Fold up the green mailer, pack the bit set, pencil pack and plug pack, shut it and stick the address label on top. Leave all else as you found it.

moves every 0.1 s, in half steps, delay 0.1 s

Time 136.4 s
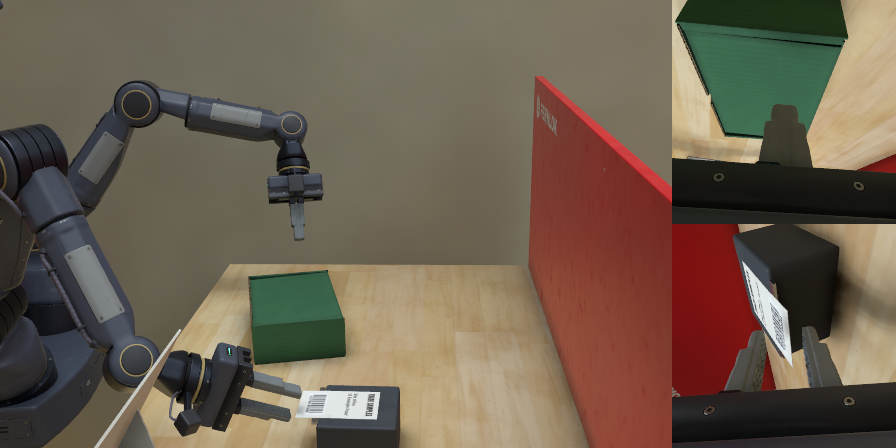C516 R483640501589540521458591505030e393553515 L478622632506586450599500513000e398553658

R518494509
hold
R499498502
R499498502500500500470
hold
R497498501
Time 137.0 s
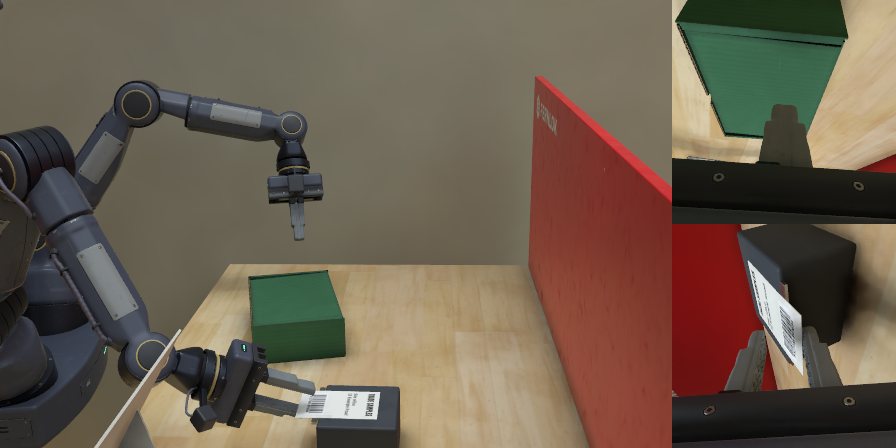C516 R486640503589540521458591505030e394553516 L478622632506586450599500513000e398553658

hold
hold
hold
hold
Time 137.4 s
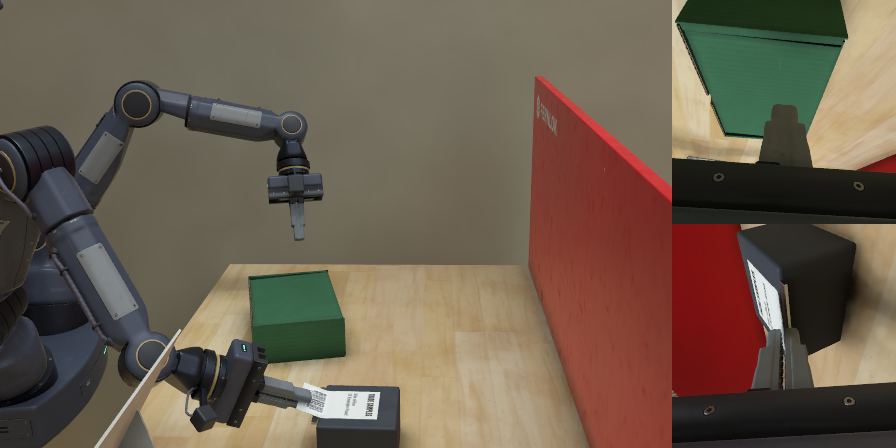C516 R486639503589540521458591505000e394553516 L478622633506586450599500513000e398553658

hold
R489492499
R481476498
R472444493
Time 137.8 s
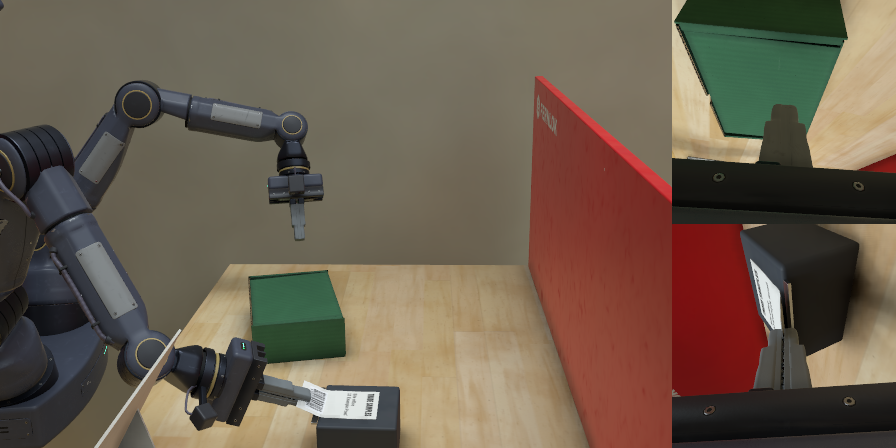C516 R485637502589540521458591505000e392552516 L478622632506586450599500513000e398553658

R470420492
R473430514500498500500
R477450544500496500500
R482472575501494498500
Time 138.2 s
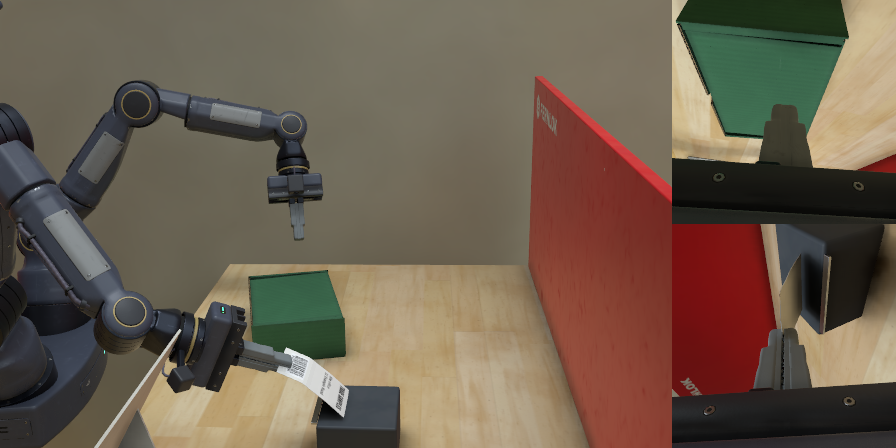C516 R479623507589540523458591504000e378544518 L478622632506586450599500512000e398553658

R484488599501492498500
R487498605499492497500
R486500608499492497500
R485498606500494500500
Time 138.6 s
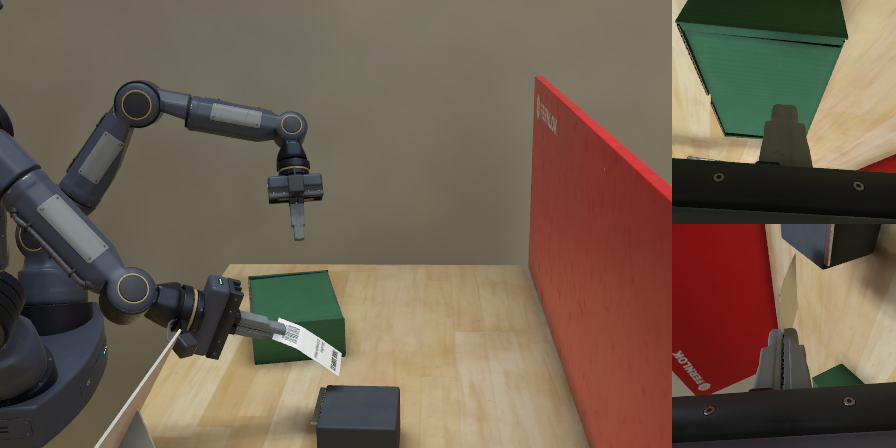C516 R476622527588539527459591502000e372542520 L478622633506586450599500513000e398553658

R486498608500492500500
R484498608501492498500
R486498604501492498500
R486498608499492497500
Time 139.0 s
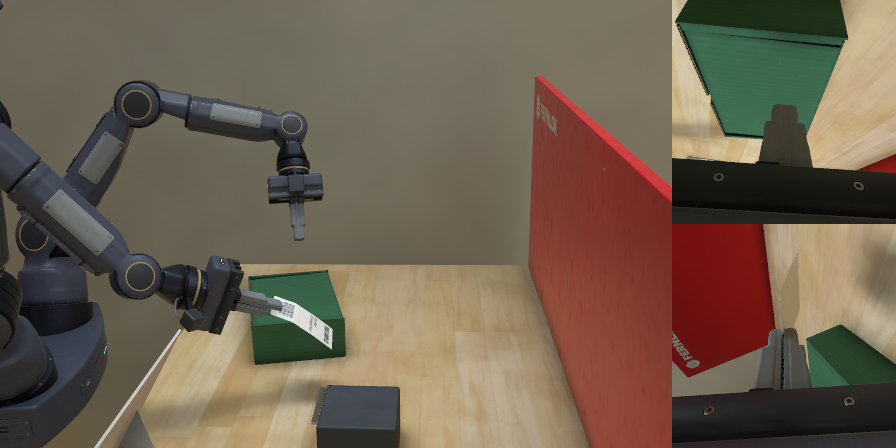C516 R473622551587538532460592500000e371541523 L478622633506586450599500512000e398553658

R486498608499492497500
R485498606501494498500
R484500603501494498500
R488498585501494498500e514492569
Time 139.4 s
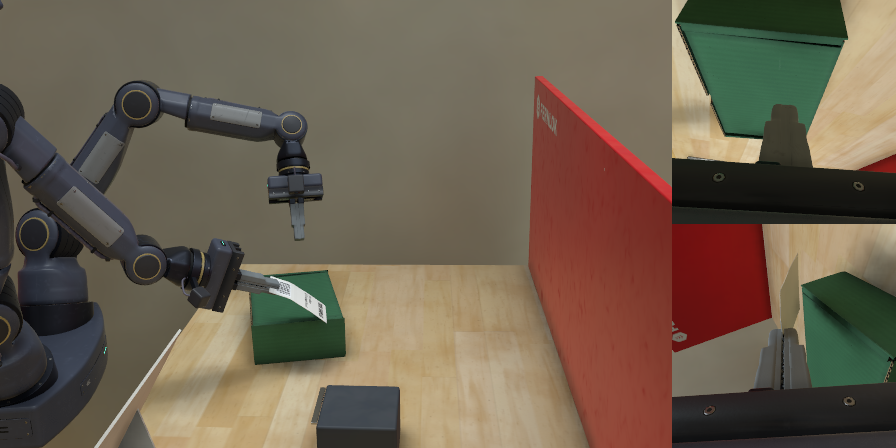C516 R470622574586537537461592498000e375539532 L478622633506586450599500513000e398553658

R490498568500494500500e502488589
R491496565501494498500e494492597
R490496571501496498500e488498609
R489496588499494497500e475506635
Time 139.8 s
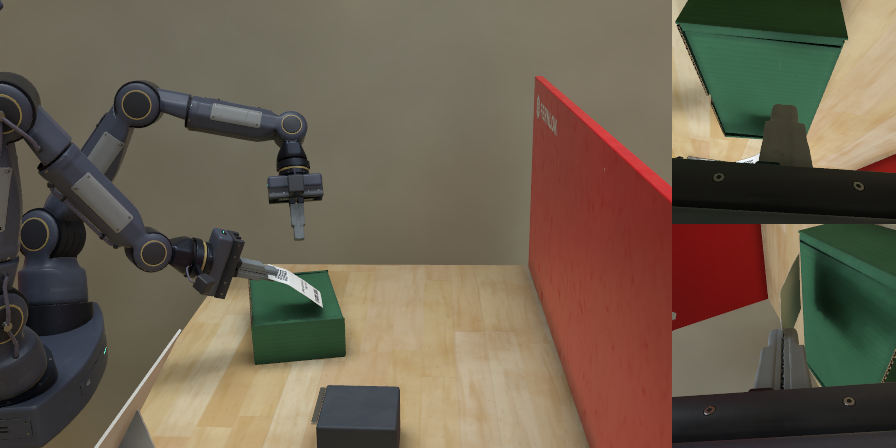C516 R468622589584536540462592496000e374538552 L478622633506586450599500513000e398553658

R488494581e472510619
R492496540501498498500e484508561
R497498507e499502515
hold
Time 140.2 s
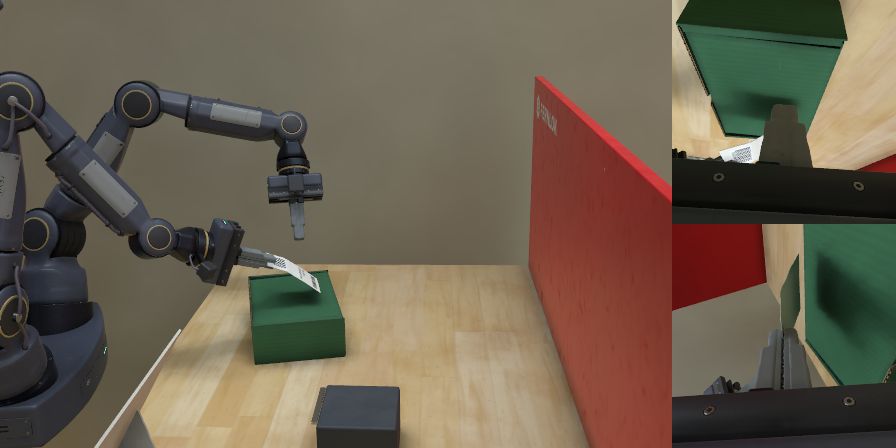C516 R467622600584536542463593496000e370539568 L478622633506586450599500512000e398553658

hold
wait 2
R499498497
hold
hold
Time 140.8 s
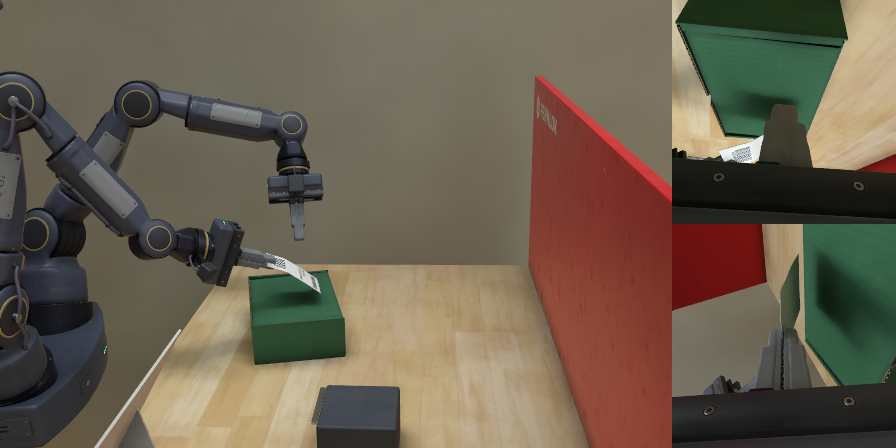C516 R467622600584536542463593496000e370539568 L478622633506586450599500513000e398553658

hold
R494508499499500502500 L504508473
R490518497499500506500e503504512 L508516446
R488524497499500506500e503506517 L510520434
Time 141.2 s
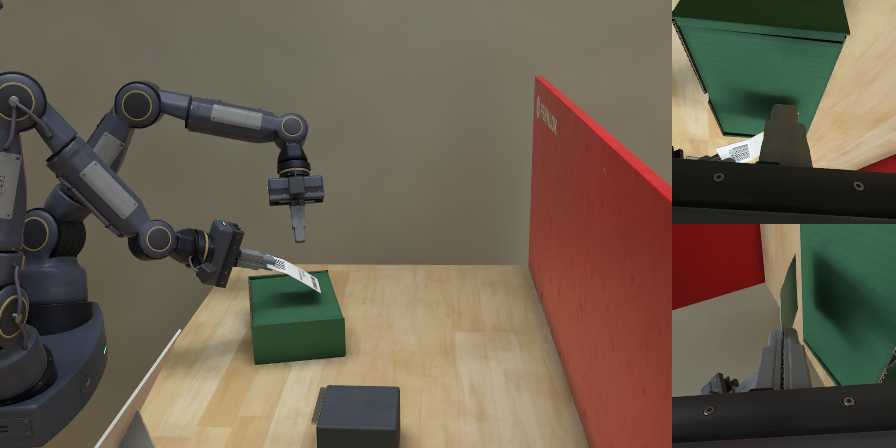C516 R466624599583538542461592495000e371539569 L479624627506586450599500512000e399554656

R487522498499500506500e503506517 L509518435
R487522498498500508500e503506517 L509520435
R487522498498500508500e506506516 L510520438
R489524499499500511500e506506510 L507522444
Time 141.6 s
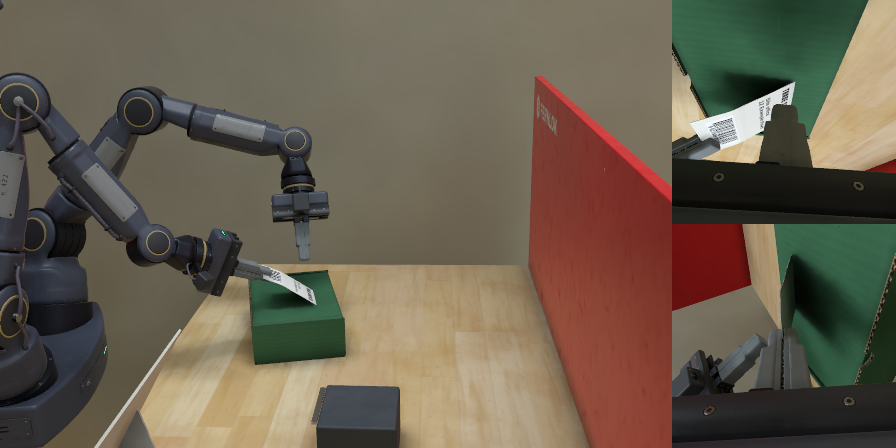C516 R464629599581542541456590494000e371540572 L481629614506586450599500512000e403556649

R492524498498500513500e510504503 L505524447
R494522499498500514500e511502496 L504524455
R494522499499500515500e511500492 L504526460
R494516499499500511500e506502496 L502530472
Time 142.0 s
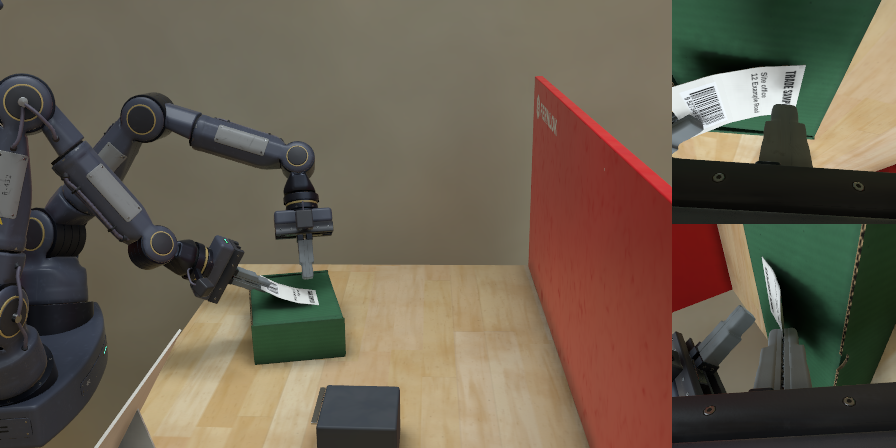C516 R463634599576551541446584493000e373541572 L483635603506586450599500512000e405559644

Re503502504 L500530487
R497500501499500502500 L497526496
L497520501
hold
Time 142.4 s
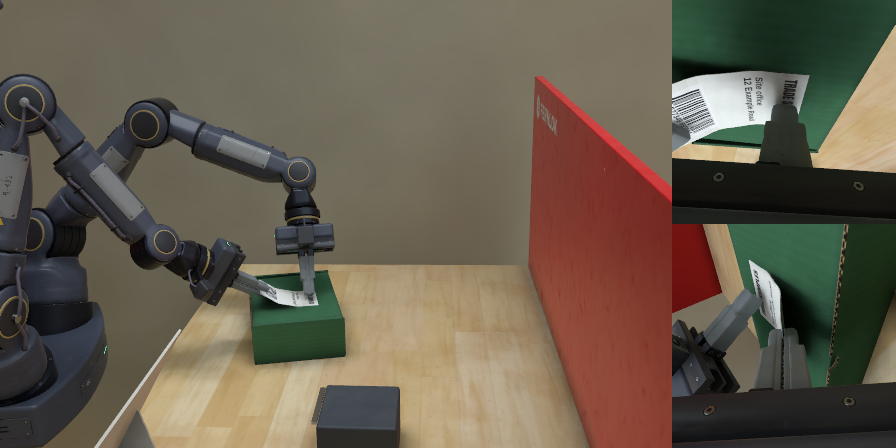C516 R463635599574553540444583493000e373541572 L483640601506586450599500512000e407561643

L500504500
hold
hold
R498498499500498500514
hold
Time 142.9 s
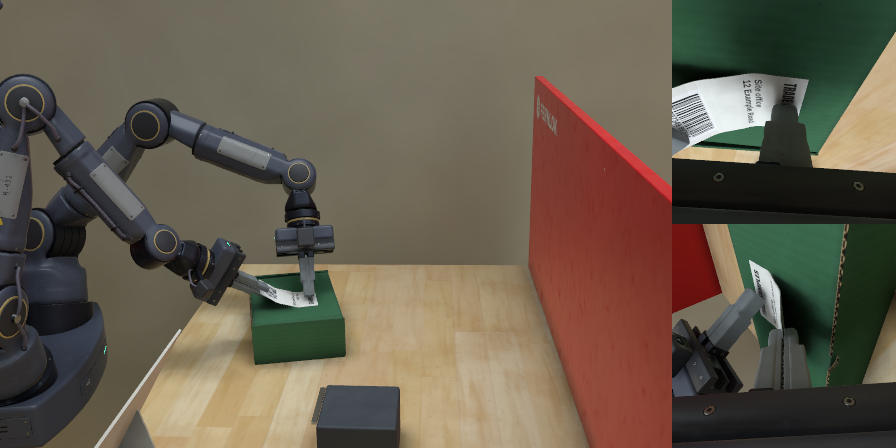C516 R463635599574553540445583493000e373541572 L483640601506586450599500512000e407561643

hold
hold
hold
hold
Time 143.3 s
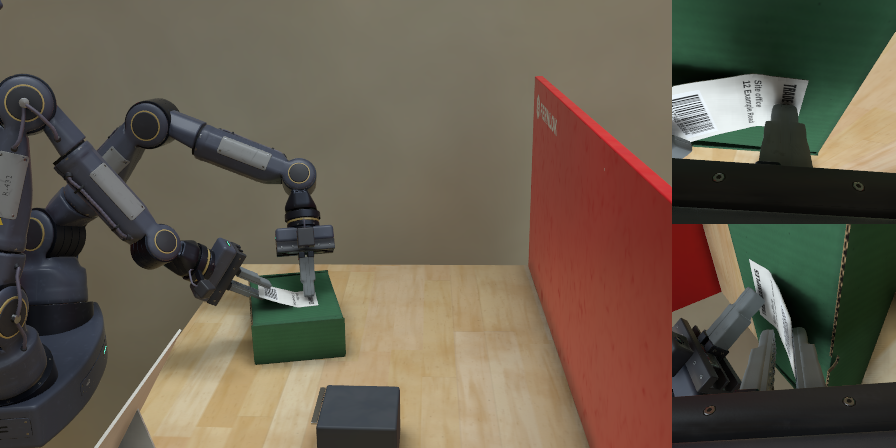C516 R463635599574553541445583492014e373541572 L483640601506586450599500512000e407561643

hold
hold
R490494493
R476490480
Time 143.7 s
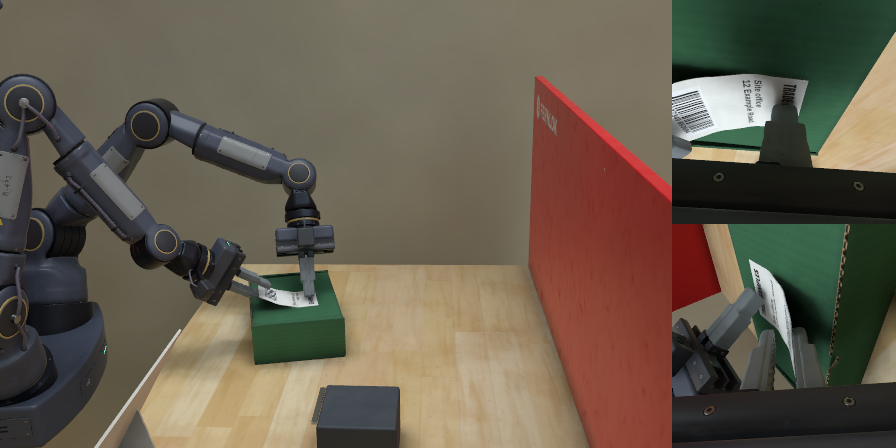C516 R462635598574553541445583492014e372540571 L483640601506586450599500512000e407561643

R466484468500500500516 L496496498
R464482459 L494486499
R467478444 L473480496
R474474430 L442488492
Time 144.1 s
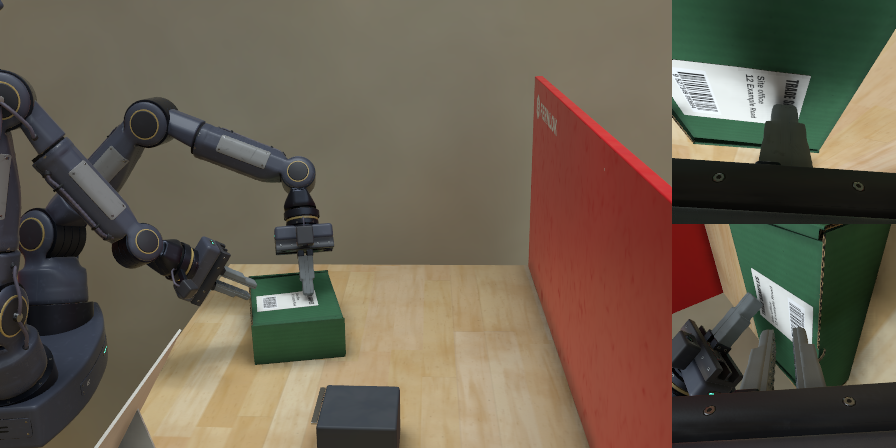C516 R455631589574553541445583492028e366536559 L481638601506586450599500513000e405559644

R483470421500500500512 L437502492
R493470421 L464518496
R501474428501500503500 L491520500
R508474428 L497512501
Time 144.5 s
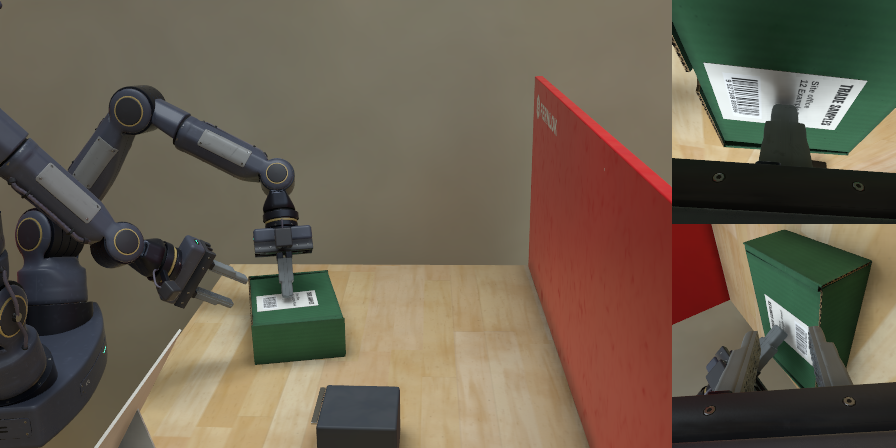C516 R454625573574554541444583493040e359536532 L473641600506586450599500513000e401555645

R508474433 L496500498
R506478445499500502500 L494492499
R505480453 L491482500
R504484464 L472482498
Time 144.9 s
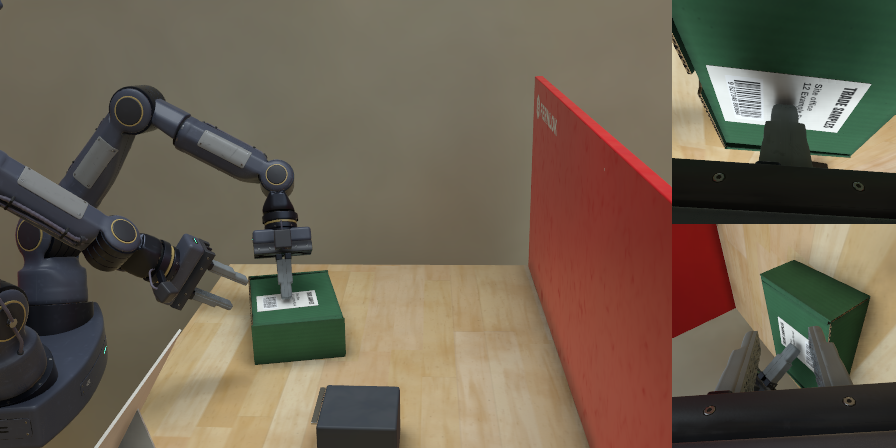C516 R456620558573554541443582493040e353541517 L471639600506586450599500513000e399554645

L441492494
L443506495
R496498503 L468518498
L491520500
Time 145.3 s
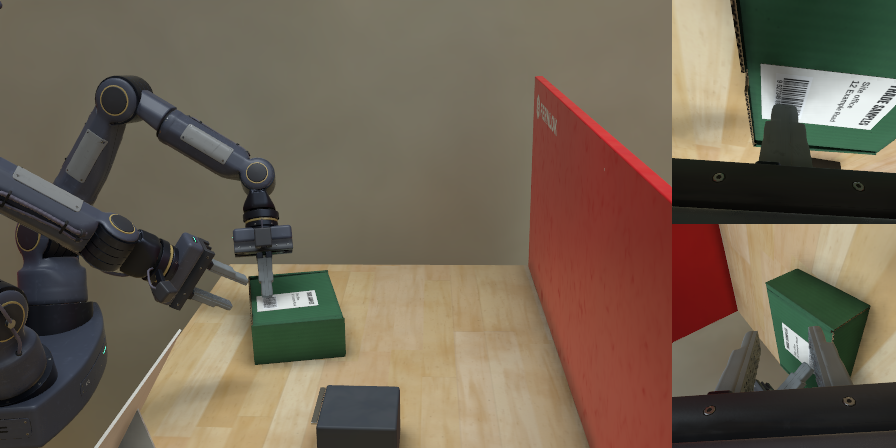C516 R456620557573554541443582493040e352541515 L462641599506586450599500513000e394549646

L497510501
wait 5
R498498504
hold
hold
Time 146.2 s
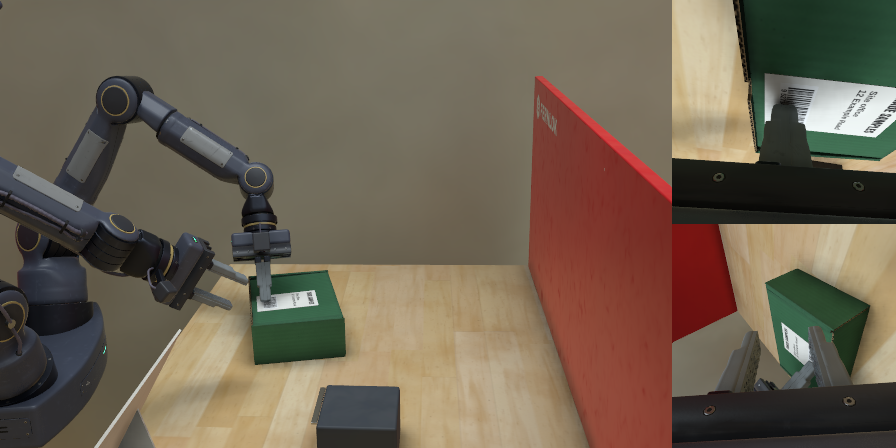C516 R456620558573554541443582493040e352541516 L462641599506586450599500512000e394550646

L497498501502500501540
L497464507
L495428520
L492426549
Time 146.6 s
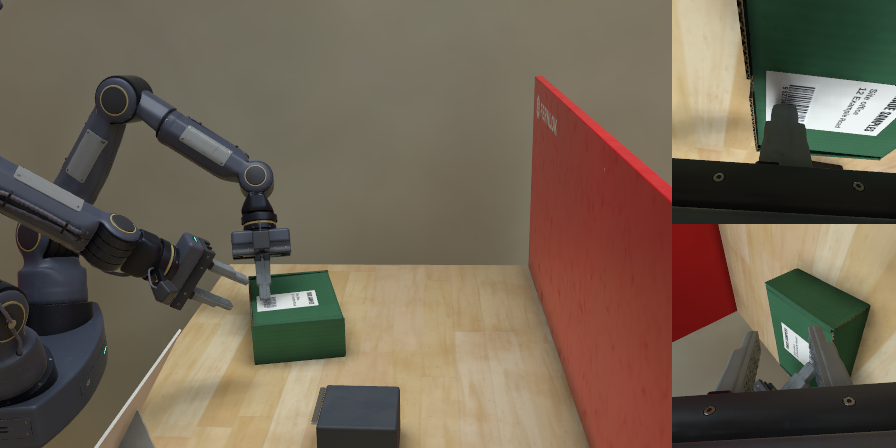C516 R456620557573554541443582493040e352541515 L462636600506587451599500512007e390547648

L489440574
L488450590
L486452589
L487452591500500500500
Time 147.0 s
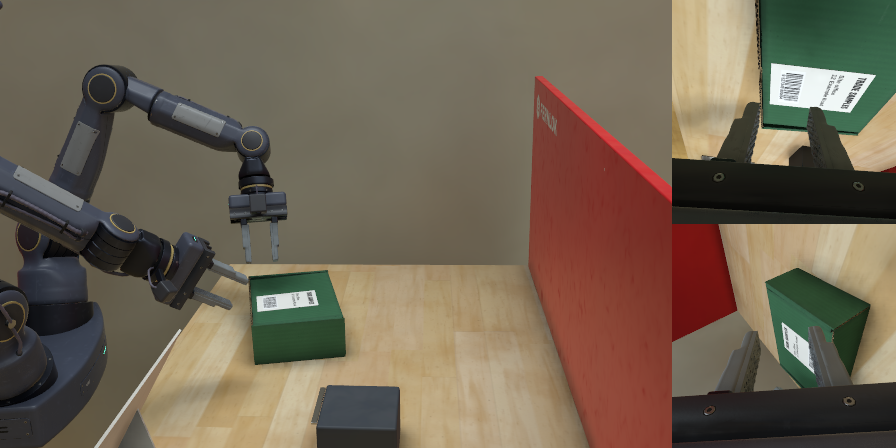C516 R456620558573554541443582493040e352541516 L460623616506587450599500513040e383544657

L487454587
L491472551
L497492516
hold
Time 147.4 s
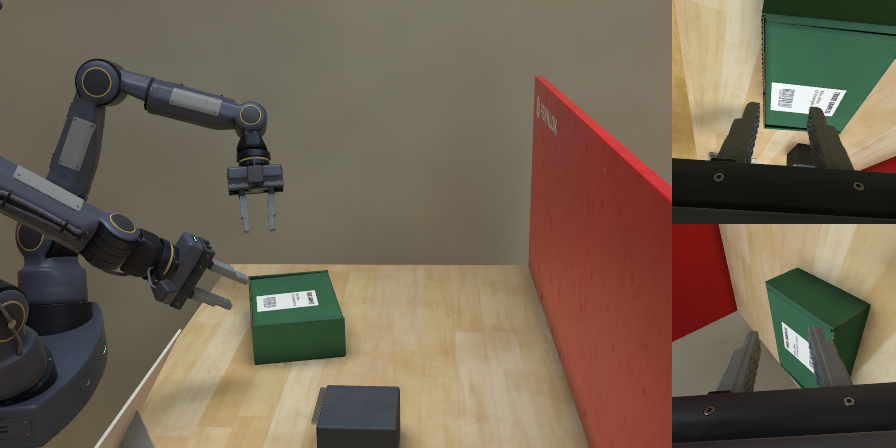C516 R456620558573554541443582493040e352541516 L458615630506587450599500513040e379543661

hold
hold
hold
L498498499
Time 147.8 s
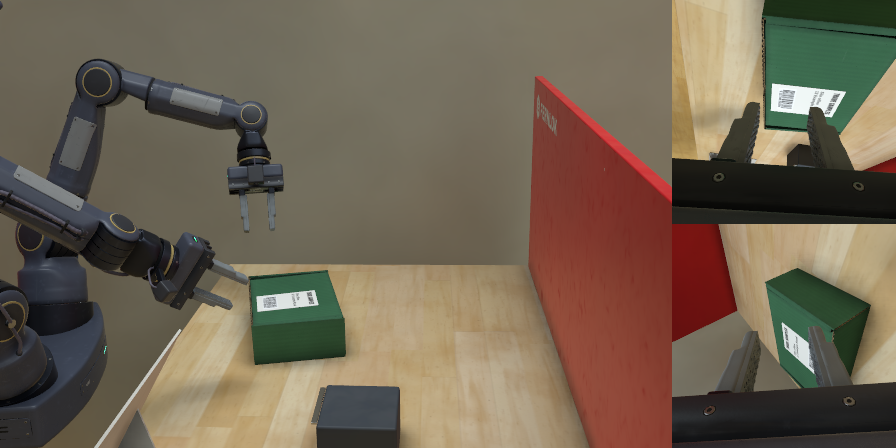C516 R456620558573554541443582493040e352541516 L458616630506587450599500513040e379543661

hold
hold
hold
hold
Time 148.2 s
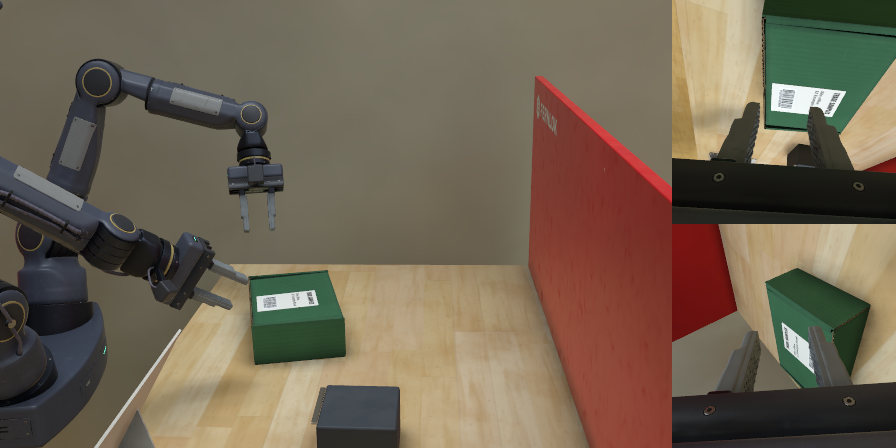C516 R456620558573554541443582493040e352541516 L458616630506587450599500513040e379543661

hold
hold
hold
hold
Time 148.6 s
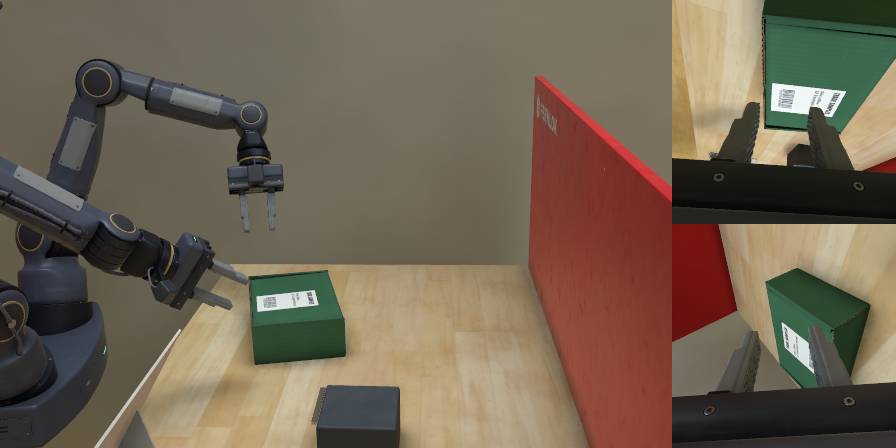C516 R456620558573554541443582493040e352541516 L458616630506587450599500513040e379543661

done
